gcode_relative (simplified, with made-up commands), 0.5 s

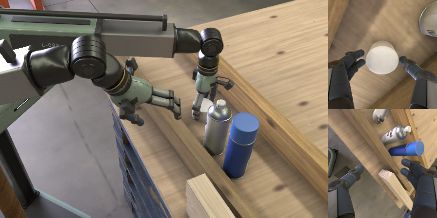R 546 181 243, 34 42 -84, 82 30 48, 82, tips 0 -50 146, 12 49 147, -12 49 147. L 563 457 41, 0 0 -100, 0 -100 0, 76, tips 0 47 145, 12 -47 147, -12 -47 147. Camera 813 -320 833, -32 63 -71, 89 46 1

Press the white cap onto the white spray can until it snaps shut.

T1 G91 G1 X0.0 Y0.0 Z0.0 A0.0 B0.0 C0.0 S82.4
T2 G91 G1 X0.0 Y0.5 Z-2.1 A0.0 B0.0 C0.0 S17.1
T2 M100 (thumb) 0.0 -29.0 -8.4
T2 M100 (index) 0.0 22.5 -5.0
T2 M100 (middle) 0.0 22.5 -5.0
